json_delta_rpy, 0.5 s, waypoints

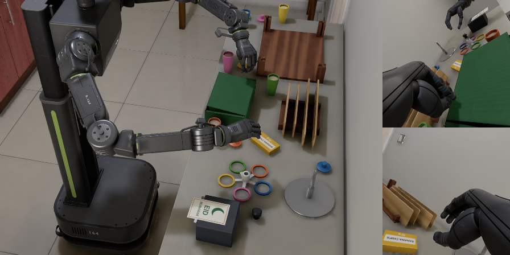R 657 -291 155, 40 51 -76, 76 29 59, 24, tips 13 21 104, 17 58 106, 3 58 105, -11 58 102, -23 60 92. L 610 69 135, 8 -26 -96, -48 84 -26, 0, tips 8 -37 100, 18 -39 104, 3 -42 106, -11 -42 102, -23 -44 92. Base. Camera 664 -1465 1257, -12 72 -68, 99 16 0

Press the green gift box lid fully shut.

{"right": {"position": {"x": 0.0, "y": -0.1, "z": -0.1}, "thumb": {"thumb_x": 0.2, "thumb_y": 0.1, "thumb_z": 0.0}, "index": {"index_x": 0.6, "index_y": 0.0, "index_z": -0.3}, "middle": {"middle_x": 0.0, "middle_y": 0.1, "middle_z": 0.5}, "little": {"little_x": -0.2, "little_y": -0.1, "little_z": 0.0}}, "left": {"position": {"x": -54.3, "y": -45.9, "z": -9.8}, "rotation": {"roll": 0.6, "pitch": -0.4, "yaw": 0.1}, "thumb": {"thumb_x": -1.0, "thumb_y": 0.1, "thumb_z": -0.4}, "index": {"index_x": 0.4, "index_y": 0.4, "index_z": -0.6}, "middle": {"middle_x": 0.7, "middle_y": 2.2, "middle_z": -1.2}, "ring": {"ring_x": 0.0, "ring_y": -0.1, "ring_z": 0.0}, "little": {"little_x": -0.1, "little_y": 0.0, "little_z": 0.0}}, "base": {"forward": 0.0, "left": 0.2, "turn_left": 0.0}}
